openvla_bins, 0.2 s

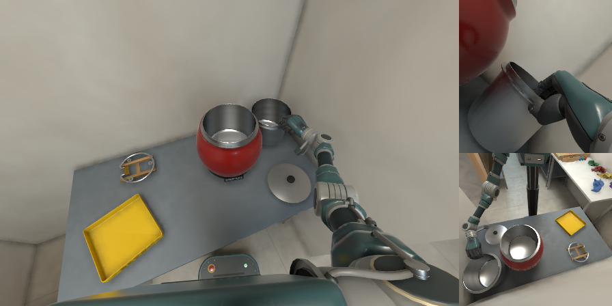R 273 -138 873, -29 -10 95, -46 -86 -23, 1, tips 16 38 122, 21 55 124, 4 52 124, -11 57 121, -27 63 109. Base. Head -4 56. Camera 816, 0 -56 -83

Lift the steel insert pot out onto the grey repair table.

128 129 128 128 128 128 1 127 127 128 128 128 128 128 128 128 128 128 128 129 127 127 128 128 128 128 128
